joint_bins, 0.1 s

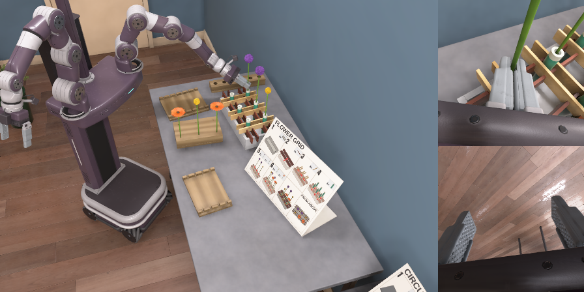R joints 82 -18 17 120 0 41 0, 103 -498 395, 5 -35 -94, 99 14 0, 94. L joints 40 27 74 43 -53 -35 -148, 564 486 165, 87 15 -47, 17 -99 0, 5. Torso joints 709. Base. Camera 1264 -1018 1442, -35 60 -72, 87 50 0

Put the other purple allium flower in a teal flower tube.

128 128 128 128 128 128 128 255 128 128 128 128 128 128 128 43 128 128 128 128
